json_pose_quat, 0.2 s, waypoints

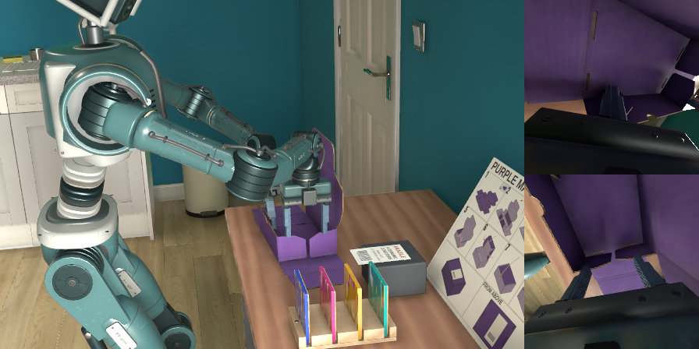R 463 -93 838, -2 0 -100, 100 3 -2, 76. L 409 79 786, 3 -42 -91, 5 -90 42, 0. Base. Camera 152 -1653 1520, 13 94 -32, 99 -15 -5
{"right": {"position": [0.463, -0.093, 0.838], "rotation": [0.007, -0.697, -0.717, 0.005], "gripper": 0.076}, "left": {"position": [0.409, 0.079, 0.786], "rotation": [0.217, 0.976, 0.028, 0.007], "gripper": 0.000}, "base": [0.000, 0.000, 0.000]}

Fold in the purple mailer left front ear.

{"right": {"position": [0.460, -0.093, 0.821], "rotation": [0.015, -0.695, -0.719, 0.012], "gripper": 0.078}, "left": {"position": [0.449, 0.144, 0.786], "rotation": [0.272, 0.958, 0.001, 0.089]}}
